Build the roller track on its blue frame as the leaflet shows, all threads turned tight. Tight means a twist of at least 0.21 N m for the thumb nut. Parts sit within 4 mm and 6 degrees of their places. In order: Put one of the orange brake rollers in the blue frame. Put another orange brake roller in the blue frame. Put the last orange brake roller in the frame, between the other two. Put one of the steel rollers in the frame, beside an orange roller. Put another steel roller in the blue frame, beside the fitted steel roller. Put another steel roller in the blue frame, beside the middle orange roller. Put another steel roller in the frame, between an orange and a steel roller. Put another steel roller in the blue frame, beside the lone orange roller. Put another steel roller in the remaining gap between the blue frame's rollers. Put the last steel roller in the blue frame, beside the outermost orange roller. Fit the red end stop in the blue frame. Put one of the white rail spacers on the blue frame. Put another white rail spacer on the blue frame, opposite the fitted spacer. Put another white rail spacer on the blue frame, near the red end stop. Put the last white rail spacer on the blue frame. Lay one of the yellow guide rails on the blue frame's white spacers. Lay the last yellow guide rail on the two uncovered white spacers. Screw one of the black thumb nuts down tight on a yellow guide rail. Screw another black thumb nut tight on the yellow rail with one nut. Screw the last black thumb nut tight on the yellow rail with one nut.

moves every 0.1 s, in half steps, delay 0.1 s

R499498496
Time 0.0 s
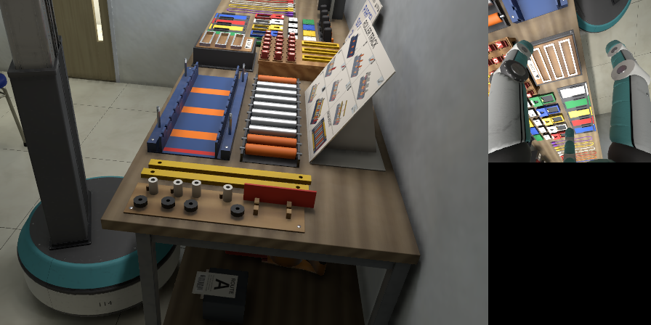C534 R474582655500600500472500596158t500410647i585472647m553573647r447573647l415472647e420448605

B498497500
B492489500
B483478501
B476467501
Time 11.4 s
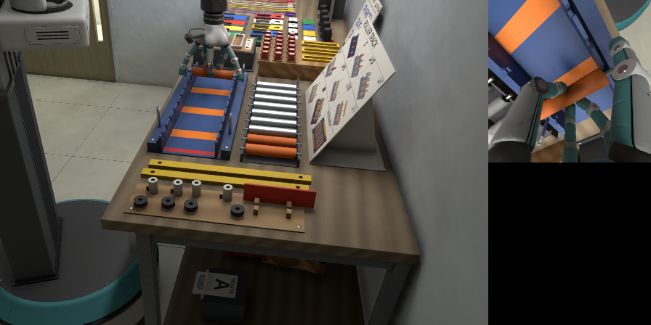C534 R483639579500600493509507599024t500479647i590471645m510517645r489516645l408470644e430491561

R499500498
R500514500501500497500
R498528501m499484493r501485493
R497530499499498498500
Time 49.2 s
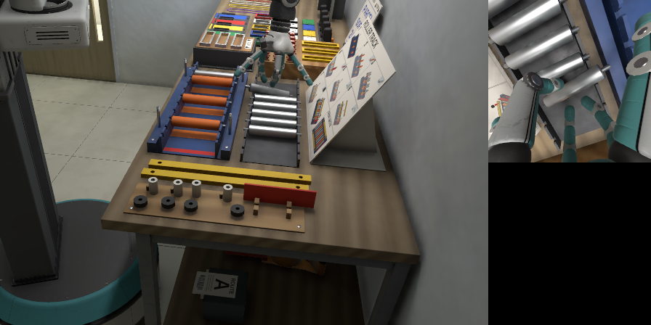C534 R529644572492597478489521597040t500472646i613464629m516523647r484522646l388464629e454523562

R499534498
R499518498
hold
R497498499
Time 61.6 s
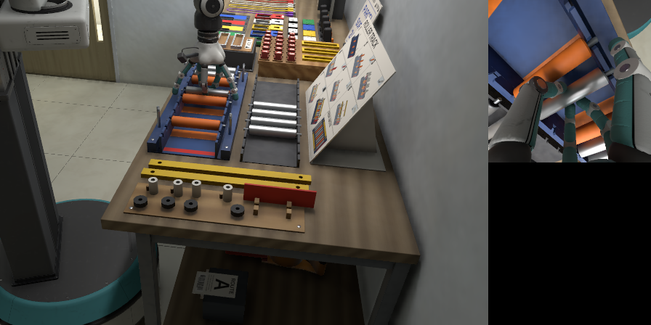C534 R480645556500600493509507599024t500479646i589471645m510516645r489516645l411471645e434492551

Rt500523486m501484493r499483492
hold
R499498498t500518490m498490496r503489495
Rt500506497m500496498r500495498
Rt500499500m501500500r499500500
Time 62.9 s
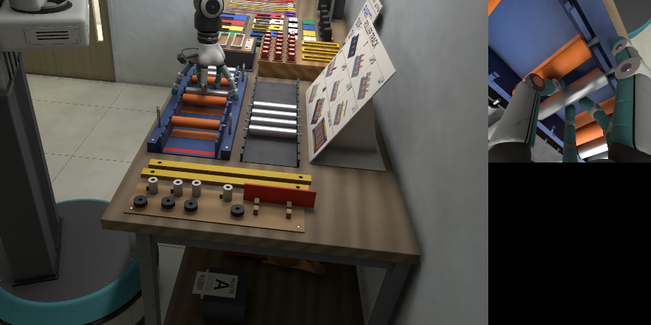C534 R480645556500600493509507599034t500474646i592470643m514520645r486520645l407470643e434492551

R499480498i509497495r499500500l491497495
R499462498i506498496m501501501l494498496
R505446496i508497494r499501501l493498495
R519438494498500501500i509497493m501501501r499501501l491497493
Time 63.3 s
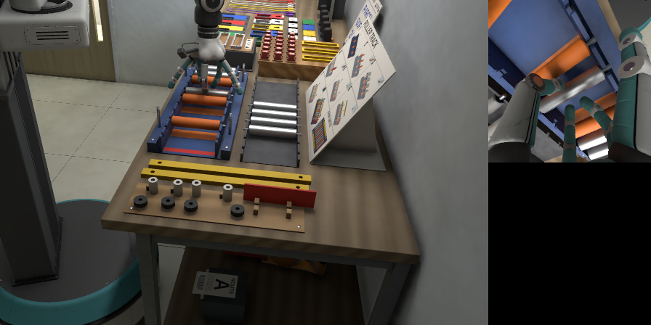C534 R481640556500600493509507599035t500474647i601467638m515521646r486520646l398467638e432490550

R548442491496500501500i509497493r499501501l492497493
R574454489494500502500i506498495l494498495
R592474486494500500500i504499497m501500500
R598488484492500500500l498499498
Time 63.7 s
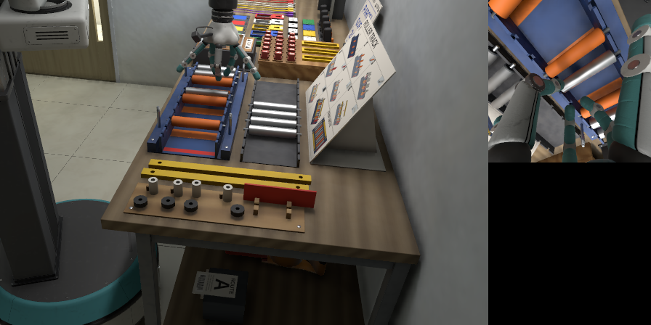C534 R493629554499599490509510599037t500473647i611464631m515522646r485521646l389464630e429487548

R600498483492500500500l499500499
R600500485492500500500
R598506484492500500500
R594514485494500500500
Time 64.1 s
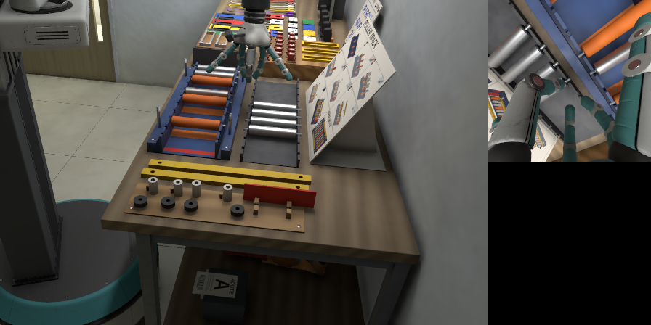C534 R514629551498599484509516598037t500473647i613464630m516521646r485521647l388464629e440497549

R578530488494500500500
R560544490495500497500
R536550493497500497500
R516544497
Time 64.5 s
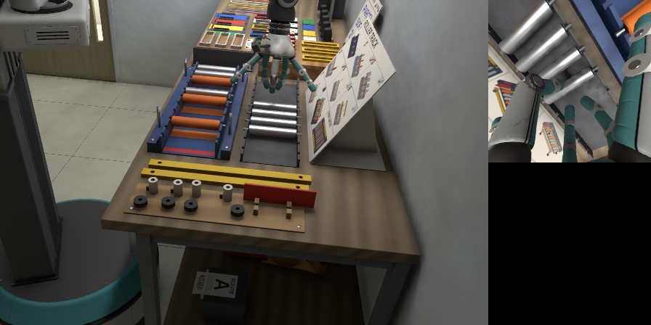C534 R530636548497598480509520597037t500473647i613464630m516521646r485521647l387464629e451511549

R504526499
hold
R497498499500500500500
hold
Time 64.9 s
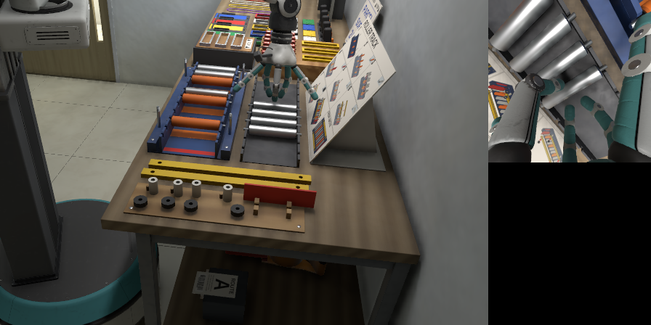C534 R531641548498598479509521597037t500473647i613464630m516521646r485521647l387464629e454516550

hold
R499518498
R499538498
R499542498
R498532501
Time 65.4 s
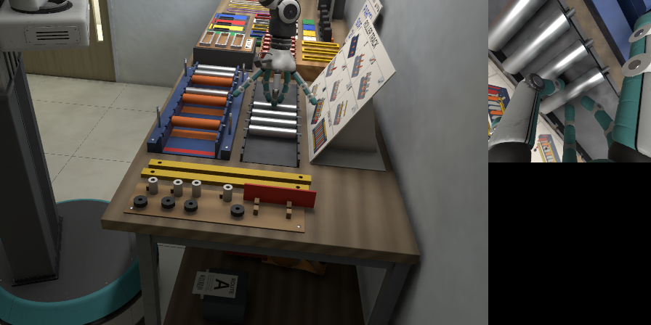C534 R531647548497598479509521597037t500473647i613464630m516521646r485521647l387464629e455519550

R497516499
R497504499
hold
hold
hold
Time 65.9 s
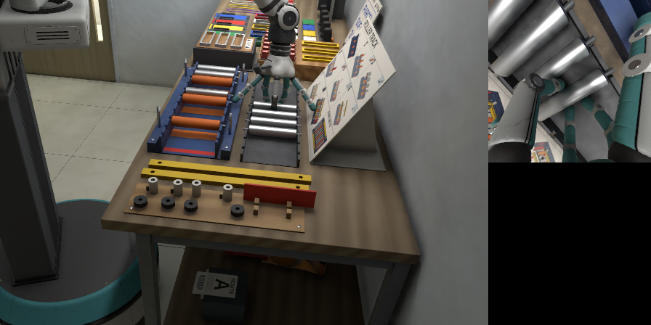C534 R531650548498598479509521597037t500473647i613464630m516521646r485521647l387464629e456522550

Rt500502500m499499500r501499500
Rt500505500m497497500r503496500
Rt500505500
Rt500505500m497496500r503496500
Rt500500499m498496500r500499500
Rt500502499m500499500r501498499
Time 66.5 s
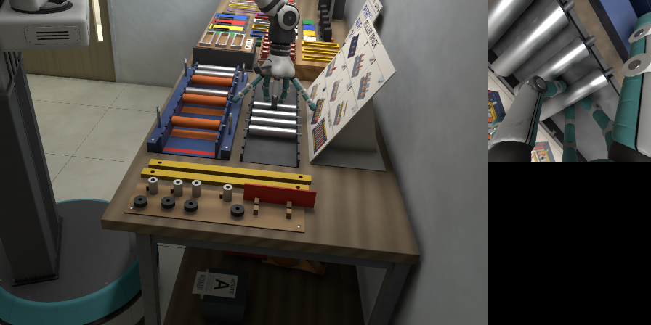C534 R531650548498598479509521597030t500477647i613464630m513519647r487519647l387464629e456522550

Rt500510496i499500501m496494497r505493496l502500502
Rt500518491i496501504m492489492r509487492l506502505
R497496499t500523487i494502505m489484489r511483489
R497478499t500521487i493502506m491485490l506502505
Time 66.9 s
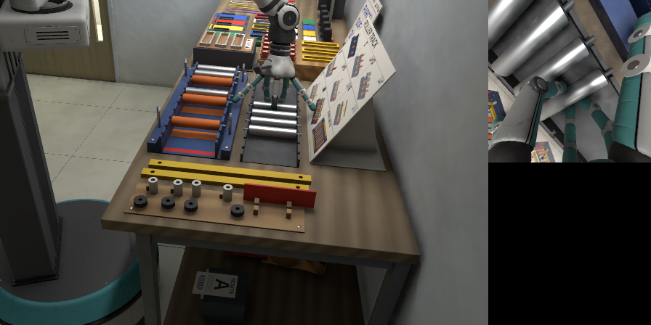C534 R531650548498598479509521597026t500479647i612464630m511518646r489518646l389464631e456522550

R497456499i494502505m494485492r507484491l506502505
R496436499i494502505m496486493r505484492l506502505
R489424504502500499500i494502505l506502504
R466418513506500498500m496485493l506502504
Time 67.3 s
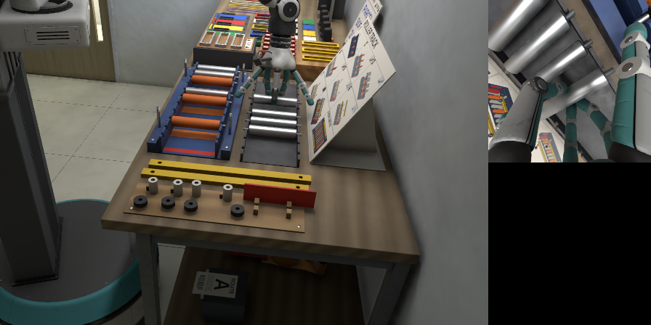C534 R531642548498598479509521597023t500480646i604466637m509517645r491517645l397467637e454516550

R441424519508500500500r504483492l506502504
R417448528513500500500m497485493l507502504
R402474535516500499500
R396490537516500499500
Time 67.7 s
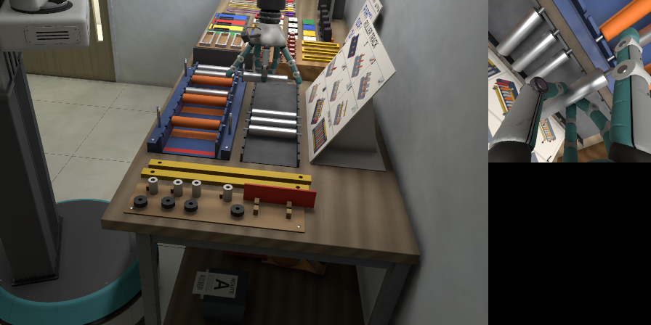C534 R520628553499599485509515598023t500480646i600468640m509517645r491517646l404469642e443501549

R396496535516500499500t500520489m498485493r502483492l503501501
R396502535517500501500t500519489m499485493l503501501
R398508534517500501500l503501501
R411522530515500500500m500486494r501484493
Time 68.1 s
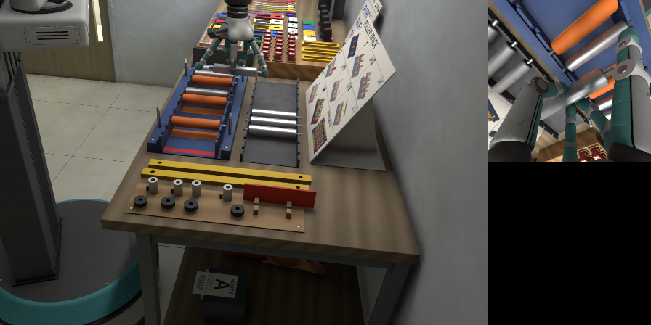C534 R498627561500600497509503600023t500479646i600468640m509517645r491517646l409470644e430489549

R429538522513500500500
R454548514
R476546505504500501500
R490528501t500519489m501486494r500484493
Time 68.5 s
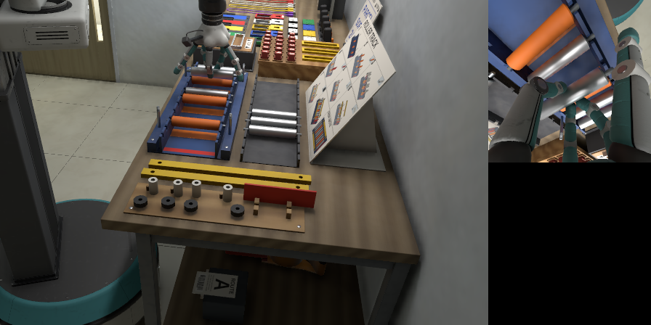C534 R483635567500600506509494599023t500479647i600468640m510516645r491516646l410471645e428487550

hold
hold
Rm502486495r499484493
R499500498
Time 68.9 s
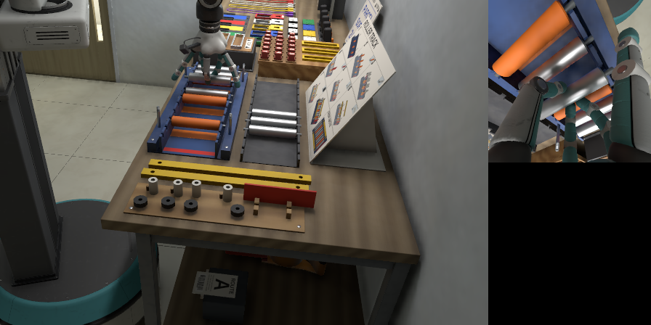C534 R481639567500600507509493599023t500479647i600468640m510516645r490516646l410471645e430489551

R499514498499500498500
R499526498
R499528498499498498500t500520488r498484493
R499522498
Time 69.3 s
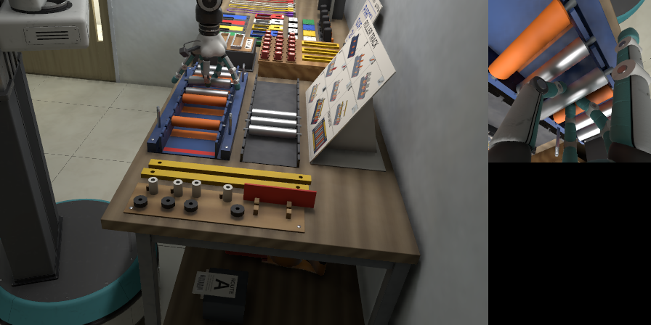C534 R482642567501600506509494599023t500479647i600468640m510516645r490516645l410471645e432490551

R499512498m503486495r497484494
hold
hold
hold
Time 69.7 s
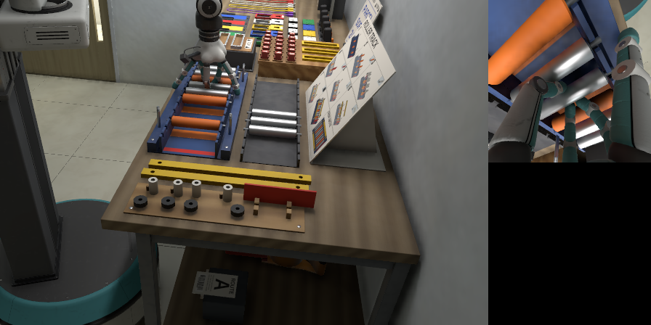C534 R482645567501600506508494599023t500478647i600468640m510516645r490516646l410471645e434492552

Rt500516491m499492496r502490495
Rt500506498m501496499r499496499
Rt500499500m501500500r499500500
Rm501500500r499500500
Rt500499499m501500500r499500500
Rm501501500r499500500
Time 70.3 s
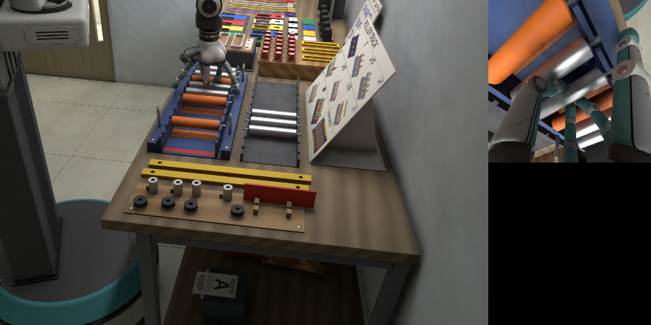C534 R482645567501600506508494599027t500476647i600468640m510517645r489517646l410471645e434492552

Rt500497500m503502500r497502500
Rt500496500m503503500r497503500
Rt500495500r497503499
Rm501501500r499502500
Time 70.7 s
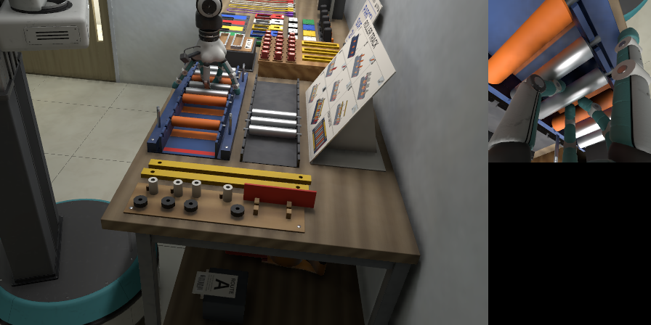C534 R482645567501600506508494599031t500476646i600468640m513519645r487519646l410471645e434492552

R497496499t500495501r500501500
R497480499t500495502
R501460496t500495502
R510442491t500499501i503499498r499500500l495498497
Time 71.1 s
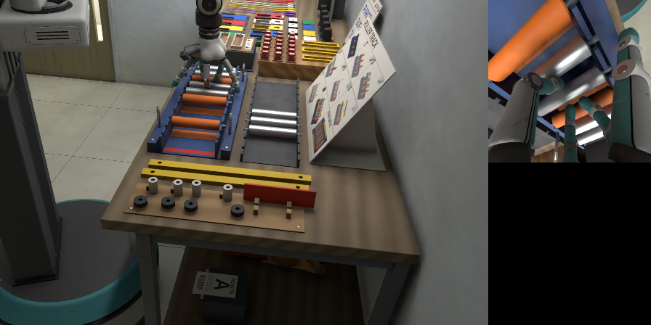C534 R482642567501600506508494599035t500471647i600468640m513520645r487521646l410471645e433491552

R522434483498500501500t500502500i507498495m502501501r498501501l488496493
R549444468492500500500m502502501l487496492
R574460454488500502500i505498496m502502501l484495490
R588480445486500502500i504499497l488496491
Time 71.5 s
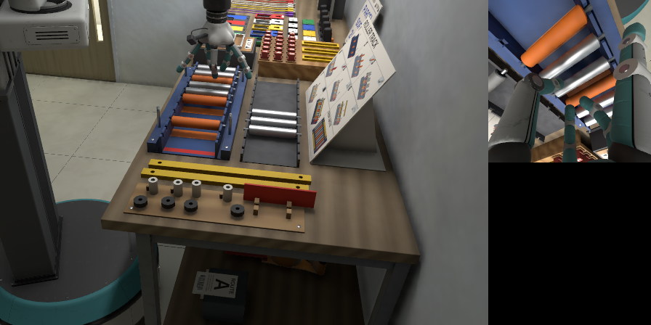C534 R489630562501600502508497600037t500472647i605466636m514521646r485521646l399467638e427486549

R593492442484500503500i504499497l491497493
R592498440484500501500i504499496
R590500440484500501500i504498496l496499496
R590504440485500500500i504498496l497499497
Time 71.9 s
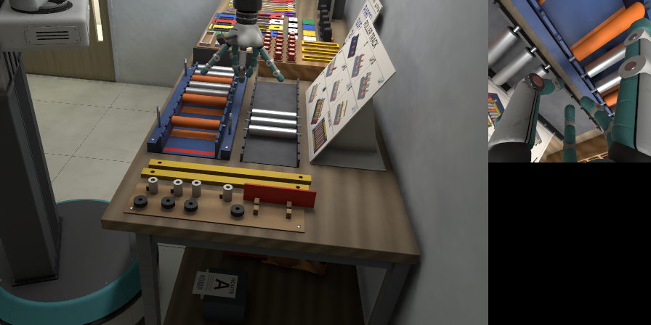C534 R509629550499600491508509599037t500472647i609465633m515522646r485521647l390464632e436493546

R587512443485500500500m501500500
R575528451487500500500l497499497
R558544463489500499500i501500499
R535552477493500498500
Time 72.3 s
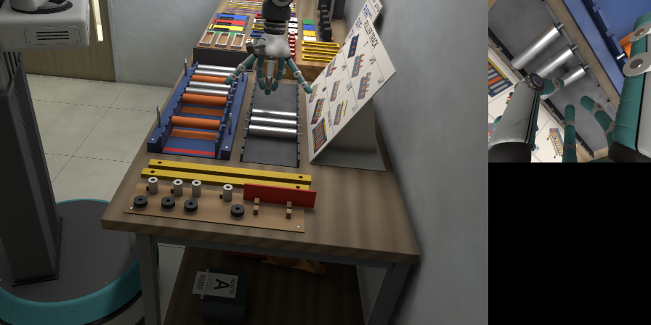C534 R527633538498598482508518598038t500472647i612463630m516522646r485521647l389464631e447505544

R515548489496500499500
R503528497
hold
R498498501
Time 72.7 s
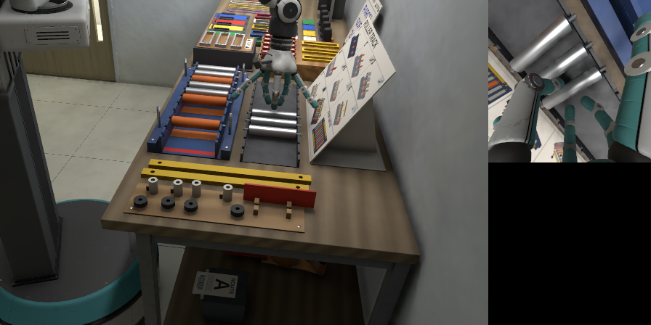C534 R530641536497598479508521597038t500472647i612463629m516522646r485521647l389464631e453515544

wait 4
R498498501
hold
hold
hold
R497518499
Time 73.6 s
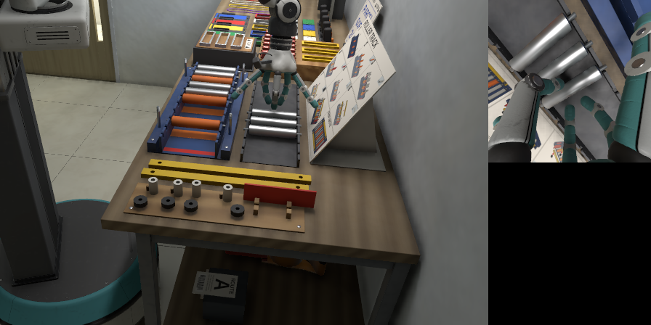C534 R530641536498598479508521597038t500472647i612463629m516522646r485521647l389464631e453515544

R497538499
R497542499
R499532498
R497516499
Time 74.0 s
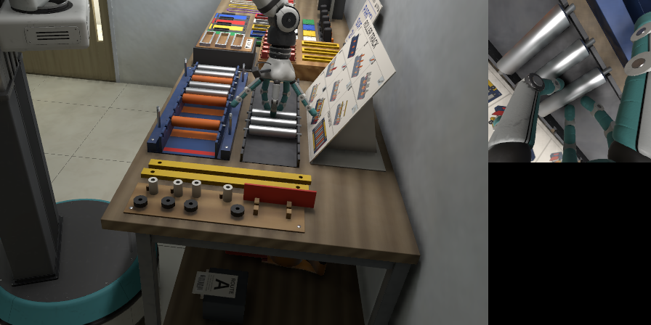C534 R530649536498598479508521597038t500472647i612463629m516522646r485521647l389464631e455518544

R497504499501502497500
hold
R499498498500500500500
R500498500
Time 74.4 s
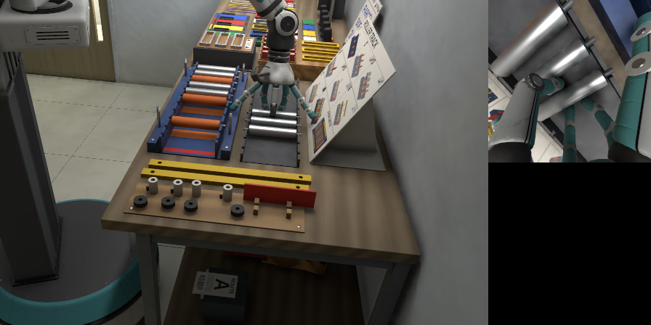C534 R530650536498598480509520597038t500472647i612463629m516522646r485521647l389464631e456520544

hold
Rt500502500m499499500r501499500l499499498
Rt500506500m497497500r503496500
hold
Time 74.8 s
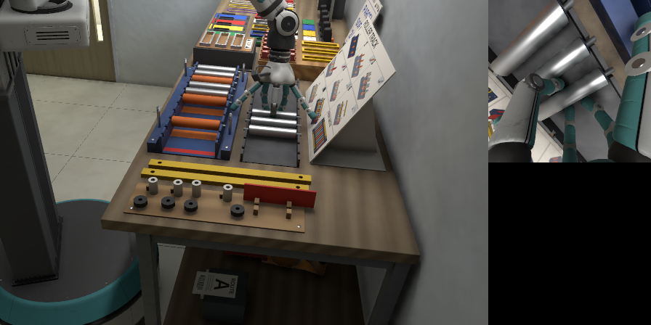C534 R530650536498598479509521597036t500474647i612463629m516521646r485521647l390464631e456520544

Rt500506500m497496500r503496500
Rt500500499m498496500r500499500
Rt500502499m500499500r500498499l496499496
Rt500510495i498501502m496494497r505493496l497500497
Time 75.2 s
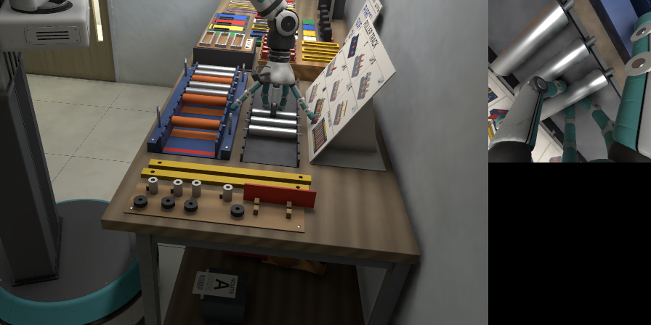C534 R530650536498598479509521597030t500477647i612463629m513518647r487518647l392464633e456520544

Rt500518491i494502505m492489493r509487493l500501500
R497494499t500523486m489485489r512483489l503501503
R497476499t500522487i494502505m491485490r509484490l504501503
R497454499t500521488i494502505m494486492r507484491l504501503
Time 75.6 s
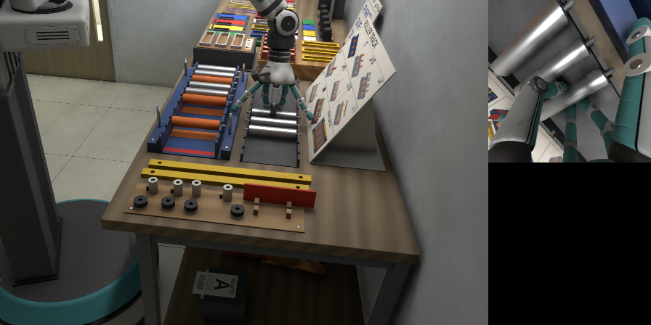C534 R530650536498598479509521597024t500480646i608465633m509517645r491517646l395466636e456520544

R496434499i494502505m496486493r505483491l504501503
R486422496t500521488i494502504m496485493l505502504
R463418489502500499500i494502504l504501502
R435426480506500500500i493502504m497485493r505483491l502501501
